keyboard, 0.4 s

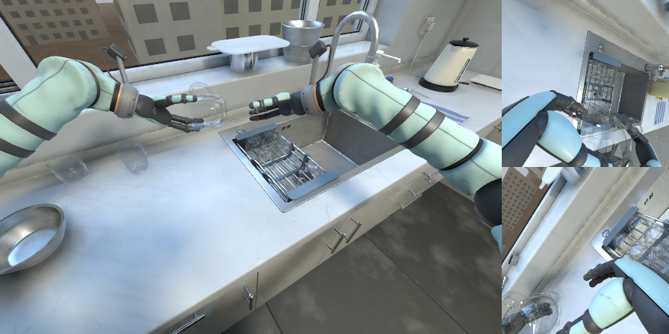R 8 225 416, -98 13 -12, -1 66 76, 76, tips 13 -5 105, 18 84 105, 3 83 106. L -121 220 400, 100 0 9, 3 -93 -38, 66, tips 13 -1 105, 17 -80 105, 3 -80 106. Base. Head 0 32. Camera 473, 0 70 72, 100 0 0

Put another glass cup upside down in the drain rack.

R> a13 r11 s3 k1 j4 x1 L> w1 l1 x15
